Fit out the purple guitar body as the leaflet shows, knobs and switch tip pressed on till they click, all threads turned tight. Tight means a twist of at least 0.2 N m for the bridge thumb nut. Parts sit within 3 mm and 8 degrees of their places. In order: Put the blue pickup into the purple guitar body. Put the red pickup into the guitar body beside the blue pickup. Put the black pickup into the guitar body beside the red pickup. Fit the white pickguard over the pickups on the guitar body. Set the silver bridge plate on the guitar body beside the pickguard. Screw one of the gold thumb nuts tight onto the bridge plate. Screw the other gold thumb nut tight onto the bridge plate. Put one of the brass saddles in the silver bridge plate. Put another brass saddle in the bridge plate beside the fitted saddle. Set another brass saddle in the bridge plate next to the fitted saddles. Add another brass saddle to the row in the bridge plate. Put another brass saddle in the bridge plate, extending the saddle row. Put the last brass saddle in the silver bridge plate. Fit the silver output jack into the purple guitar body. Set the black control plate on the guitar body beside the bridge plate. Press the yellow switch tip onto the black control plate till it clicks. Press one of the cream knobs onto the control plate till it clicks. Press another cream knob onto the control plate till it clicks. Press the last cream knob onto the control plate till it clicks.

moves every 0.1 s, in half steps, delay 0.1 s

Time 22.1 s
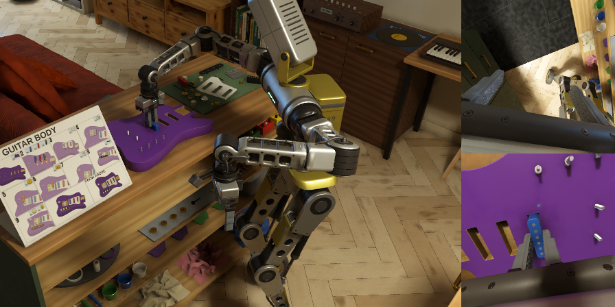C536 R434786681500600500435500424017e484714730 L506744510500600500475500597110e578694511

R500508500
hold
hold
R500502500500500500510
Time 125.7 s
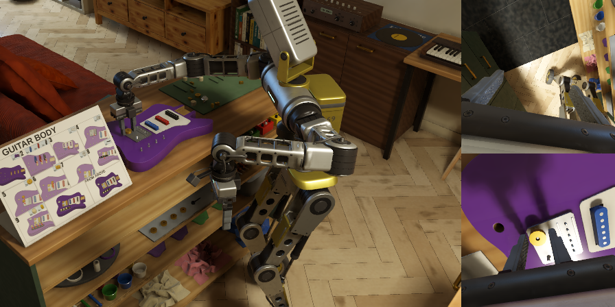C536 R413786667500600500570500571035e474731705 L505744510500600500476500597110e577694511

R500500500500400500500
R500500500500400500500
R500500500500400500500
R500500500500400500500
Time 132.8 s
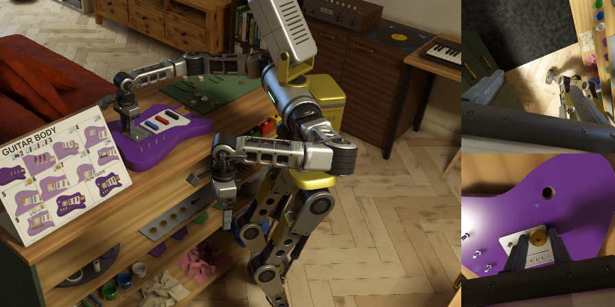C536 R413787667500600500424500565035e474730705 L505744510500600500476500597110e577694511

R501500499500392500500
R500500500500392500500
R500500500500400500500
R500500500500438500500
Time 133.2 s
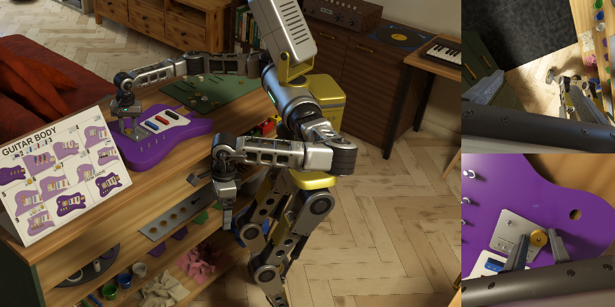C536 R413787667500600500401500489035e474729705 L505744510500600500476500597110e577694511

hold
hold
R500500500500500500465
hold
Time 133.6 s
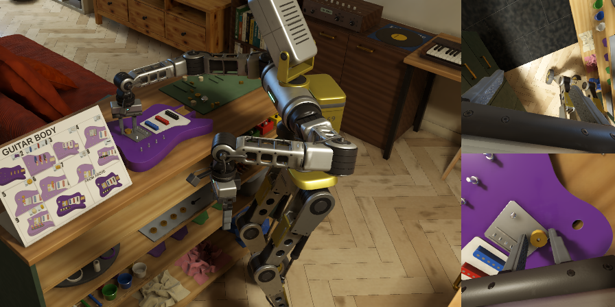C536 R413787667500600500404500471034e474729705 L505744510500600500476500597110e577694511

hold
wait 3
R500500500500546500500
R500500500500592500500
R500500500500606500500
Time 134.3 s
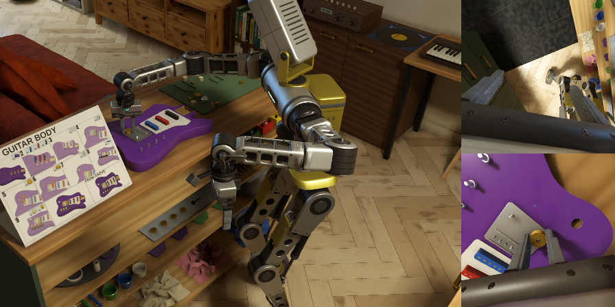C536 R413787667500600500401500485024e474729705 L505744510500600500476500597110e577694511

R501500501500606500500
R501500501500608500500
R503498500500608500500
R503498500500608500500
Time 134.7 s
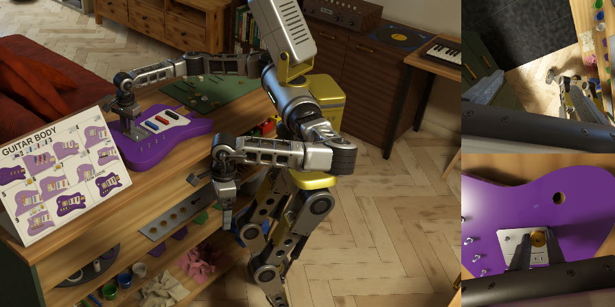C536 R413787667500600500421500561024e474730705 L505744510500600500476500597110e577694511

R503498500500608500500
R503498500500608500500
R503498500500608500500
R503498500500606500500
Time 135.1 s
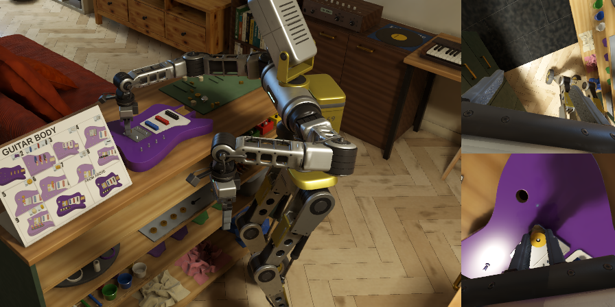C536 R413787667500600500491500600024e474731705 L505744510500600500476500597110e577694511

R503498497500606500500
R503498497500608500500
R503498497500608500500
R503498497500608500500
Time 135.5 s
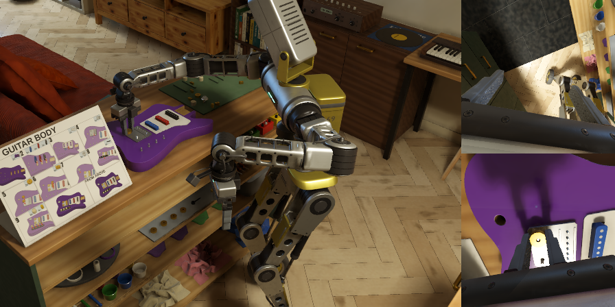C536 R413787667500600500566500575024e474731705 L505744510500600500476500597110e577694511

R503498497500608500500
R503498497500606500500
R502498496500606500500
R500498497500608500500
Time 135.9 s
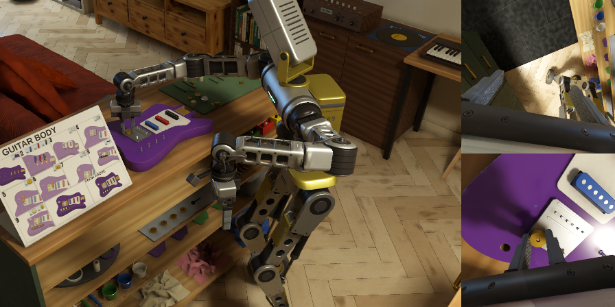C536 R413787667500600500600500503024e474732705 L505744510500600500476500597110e577694511

R500498497500600500500
R500498497500562500500
R500498497500522500500
hold
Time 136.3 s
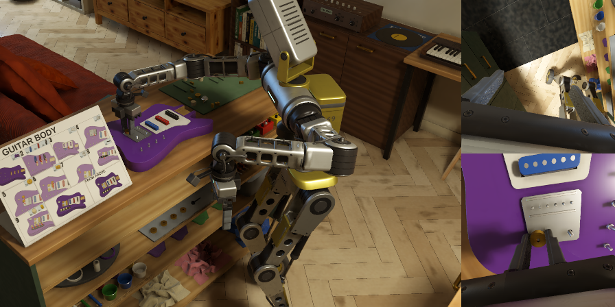C536 R413787667500600500580500440024e474733704 L505744510500600500476500597110e577694511

hold
R500498497500500500511
hold
hold
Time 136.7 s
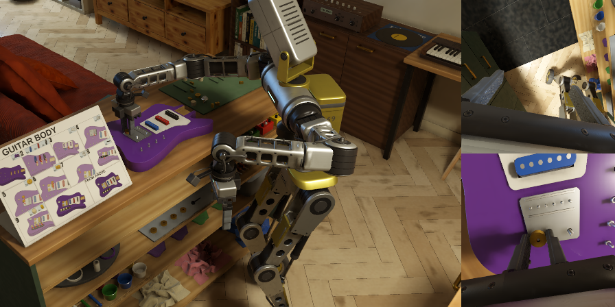C536 R413787667500600500579500438035e474733704 L505744510500600500476500597110e577694511

hold
R500500500500492500500
R500500500500456500500
R500500500500418500500
